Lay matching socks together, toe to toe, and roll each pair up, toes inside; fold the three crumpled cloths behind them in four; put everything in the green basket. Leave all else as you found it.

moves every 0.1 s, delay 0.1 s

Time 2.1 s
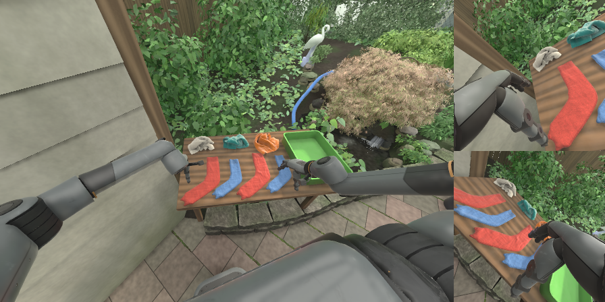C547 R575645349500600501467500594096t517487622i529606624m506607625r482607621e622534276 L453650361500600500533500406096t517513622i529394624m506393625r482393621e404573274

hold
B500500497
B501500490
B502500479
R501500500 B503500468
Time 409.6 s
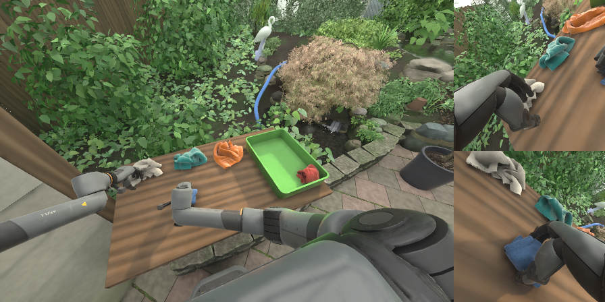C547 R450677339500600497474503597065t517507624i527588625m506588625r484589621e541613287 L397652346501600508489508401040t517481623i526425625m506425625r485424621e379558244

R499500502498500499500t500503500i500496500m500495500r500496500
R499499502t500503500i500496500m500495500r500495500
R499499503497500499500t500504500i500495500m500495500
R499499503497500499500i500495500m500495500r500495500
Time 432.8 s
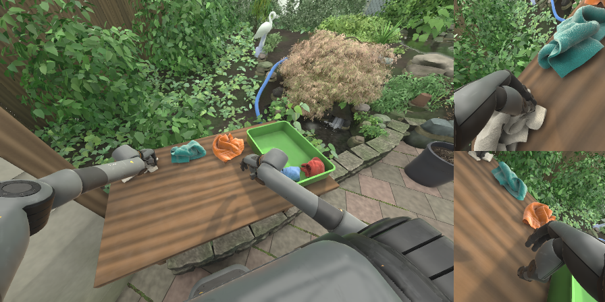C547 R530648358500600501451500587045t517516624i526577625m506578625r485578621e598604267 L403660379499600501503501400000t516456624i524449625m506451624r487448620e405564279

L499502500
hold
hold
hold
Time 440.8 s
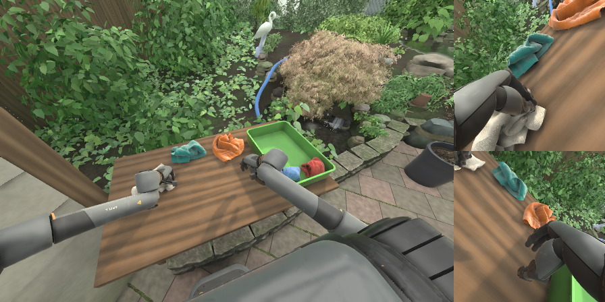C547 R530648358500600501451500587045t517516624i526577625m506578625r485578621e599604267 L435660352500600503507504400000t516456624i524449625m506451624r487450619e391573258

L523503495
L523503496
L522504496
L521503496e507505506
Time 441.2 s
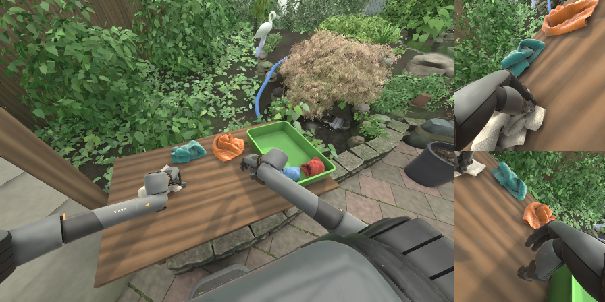C547 R530648358500600501451500587045t517516624i526577625m506578625r485578621e599604267 L444660350500600503507503400000t516456624i524449625m506451624r487450619e393576260

L519503497e506504506
L518503497e506505505
L515503497e506505504
L512503498
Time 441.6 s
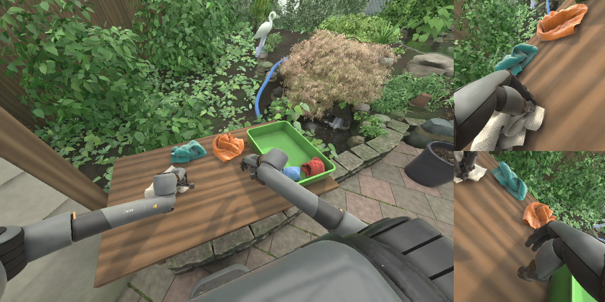C547 R530648358500600501451500587045t517516624i526577625m506578625r485578621e599604267 L452660349500600503507503400000t516456624i524449625m506451624r487451619e395577262

L508503498
hold
hold
hold
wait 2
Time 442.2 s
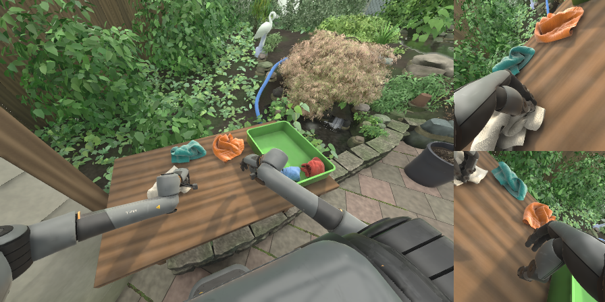C547 R530648358500600501451500587045t517516624i526577625m506578625r485578621e599604267 L454660349500600503507503400000t516456624i524449625m506451624r487450619e397578263

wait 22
R499500500 L500502500t504476490i499514494m500506497r500499501
R499499500 L500501500t502487495i499508497m500502499
R498498500500499500500 L500500500t501504499i501494500m500493500r499493502
R498497500 L499498500t501502499i500500499m500497500r500497502
R498497499499499500500 L499494499t501507500i500495499m500492500r499491502
R497497499499498500500 L498490499t500503500i500499499m500496500r500495502
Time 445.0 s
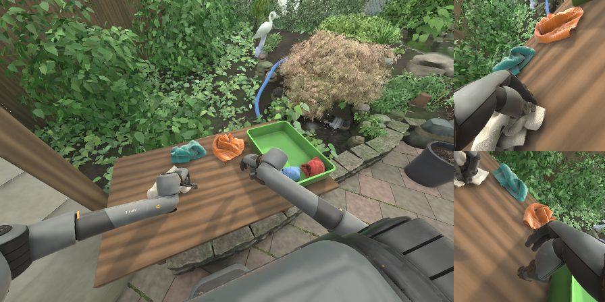C547 R529647358500600501450500587045t517516624i526577625m506578625r485578621e599604268 L454660349500600503507503400000t517458623i524446625m506447624r487448620e396578263

R496497499500498500500 L497485499500501500500t500508500i501493500m500491500r499489501
R496498498i500501500 L497482498500502500500t500503500i500497500m500497500r500495500
R494498497500498500500 L496482497500502500500t500506500i501494500m500495500r500495499
R491498497500497500500t500499500r500501500 L496484496500502500500i500497500m500499500r500500499
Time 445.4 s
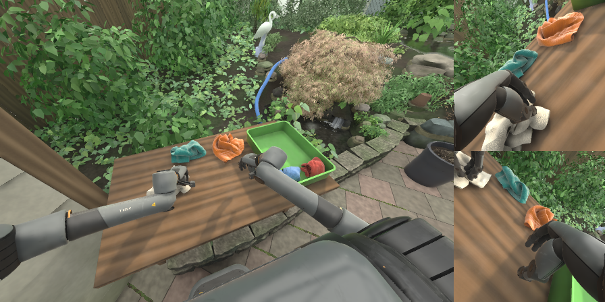C547 R528646357500600500449500586045t517516624i526577625m506578625r485578621e599604268 L453654348500600503506503400007t517464623i525441624m506440624r486439622e394574261

R488498496501496501500 L492488494500502500500t500507500i501494500m500495500r500496500e490487494
R485498495501496501500i500501500m500501500 L488491491501503500500t500503500i500497500m500498500r500499500e488487490
R481497494501495501500 L483492486501503500500t500507500i501493500m500493500r499494500
R478496493501494501500t500499500r500501500 L478492481501503500500t500503500i500498500m500497500r500498500
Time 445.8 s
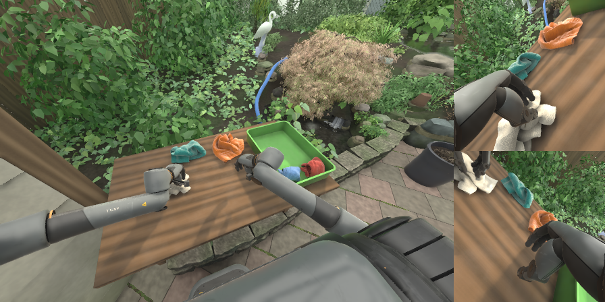C547 R523645355499600501444499583046t517515624i526578625m506578625r485578621e598604269 L449648345500600504502504400017t517470623i525436624m506436624r486436621e389569258

R476497492501494501500 L475493479501503500500t500508500i501493500m500493500r499492500
R476498492501495501500t500499500i500501500m500501500r500501500 L474494478501503500500t500503500i500498500m500498500r500497500
R476498492501494501500 L475495480501503500500t500507500i501493500m500493500r499493500
R476498492501494501500t500499500i500501500m500501500r500501500 L478498481501503500500t500502500i500498500m500498500r500498500
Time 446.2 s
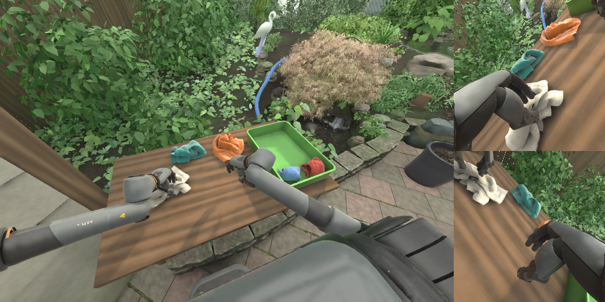C547 R513644353498600502437497578048t517515624i526579625m506579625r485579621e595606272 L439645337500600506498506400029t517476623i526431624m506431624r485430621e382564247

R476499493501495501500 L480501484501503500500t500506500i501493500m500493500r499494500e492490479
R477500493501495501500 L481504485501503500500t500502500i500498500m500498500r500498500e493489481
R478500494501495501500 L481505486501503500500t500506500i501495500m500494500r500495500
R479501494501495501500 L483506487t500503500i500498500m500498500r500498500
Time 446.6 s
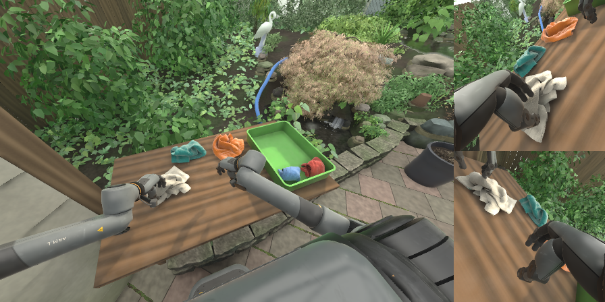C547 R502644349497600504431495572049t517514624i527579625m506580625r484580621e590608275 L430645329501600508493508401039t516481623i526425624m506425624r485425621e378559237

R478501494501495501500 L487506490500502500500t500505500i500495500m500495500r500495500
R477501493500496501500 L491504494m500497500
R476502494500496501500 L495502497
R476503494501495501500
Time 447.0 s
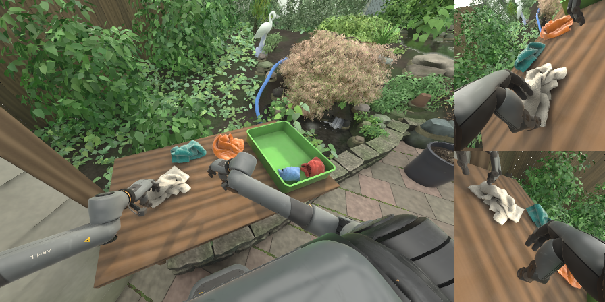C547 R492644347495600504426494567049t517514624i527579625m506580625r484580621e585610278 L424647325501600508490508401048t516485623i526421624m506421624r485421621e377558232

R477502494501496501500
R479502494500496501500
R480503495500496501500
R482502496501497501500
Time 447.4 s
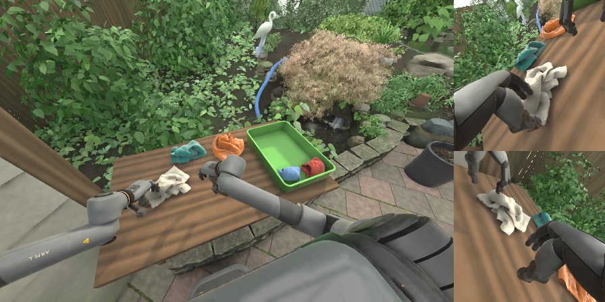C547 R482645344494600505422492562049t517514624i527579625m506580625r484580621e579611280 L424647325501600508490508401050t516486623i527420624m506420624r484420621e377558231

R485502496501497500500
R488501497
R493501498500499500500
hold
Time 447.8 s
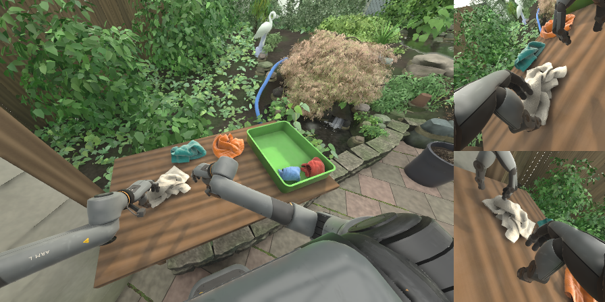C547 R475646343493600505419492559049t517514624i527579625m506580625r484580621e575612282 L424647325501600508490508401050t516486623i527420624m506420624r484420621e377558231

hold
hold
R496501500 L500501500t500499500i500502500m500502500r500501500
R491502499t500501500i500499500r500499500 L499503501501499499500t500498500r500503500
R487503499m500499500 L499504502t501495500m500501500
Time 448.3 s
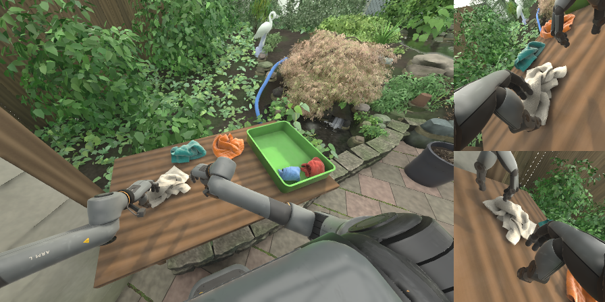C547 R473647342493600505419492558049t517514624i527579625m506580625r484580621e574613282 L424648325501600508490508401049t516486623i527421624m506421624r484420621e376558231

R484505499r500498500 L498504502501499500500t501488499i500505500m500502500r500504500
R482505499t500505500i500497500m500498500 L498504502t501500500i500500501m500500501
R481505499500500501500t500502500i500498500m500498500r500498500 L498505503500499500500t500494499i500504500m500503500r500503500
R481506499t500504500i500497500r500499500 L498505503500498500500t500502500i500502500m500502500
